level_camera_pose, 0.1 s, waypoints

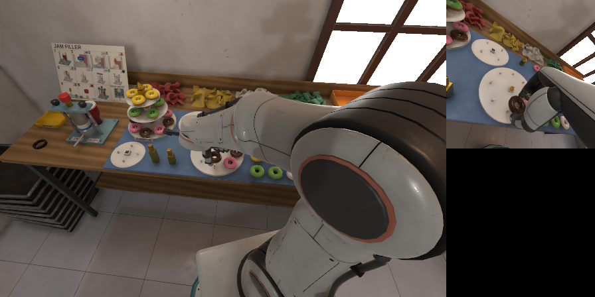R -33 623 492, 0 100 -1, 40 1 92, 31, tips 22 30 176, 21 102 178, 9 62 97, -14 59 86, -31 57 78. Base. Camera 725, 0 76 65, 100 0 0
R492656373500600499540501592031t500500500i500500500m500500500r500500500l500500500 B500500500

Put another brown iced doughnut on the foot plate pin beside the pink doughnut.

R491659372500600499539501592016t500502500i501496500m500500501r500500501l501500500 B500501500
